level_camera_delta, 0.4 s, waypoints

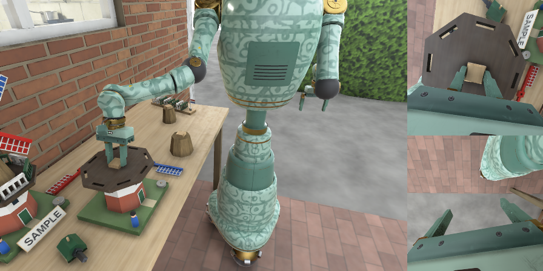R 582 515 1138, -1 100 -1, -100 0 5, 110. L -295 470 620, -6 97 -23, -96 0 28, 40. Base. Camera 1402, 0 51 86, 100 1 0

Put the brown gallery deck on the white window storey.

R500500500 L498507501500500501490 B500500500
